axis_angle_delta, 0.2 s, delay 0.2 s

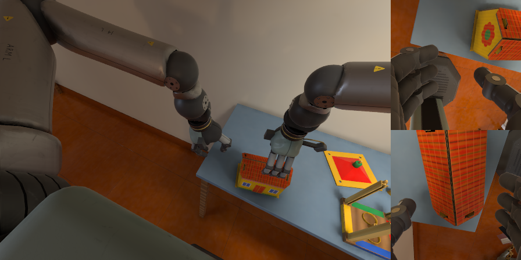R 506 -65 197, 9 1 -100, -98 -17 -9, 92, tips 0 -55 145, 23 54 147, 0 54 147, -23 54 147. L 448 120 211, 22 -23 -95, 19 -95 27, 40, tips 0 30 145, 23 -27 146, 0 -28 146, -23 -27 146. Base. Camera 124 33 701, 58 27 -77, 43 -90 0

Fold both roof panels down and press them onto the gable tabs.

right position: 0.0 -0.2 3.4; rotation: -0.17 0.98 -0.14 5.4; gripper: 9.3; thumb: 0.0 -0.1 0.0; index: 0.0 0.1 0.0; middle: 0.0 0.0 0.0; ring: 0.0 0.1 0.0
left position: 0.0 0.0 -0.1; thumb: 0.0 0.0 0.0; index: 0.0 0.0 0.0; middle: 0.0 0.1 0.0; ring: 0.0 0.0 0.0
base: 0.0 0.0 0.0
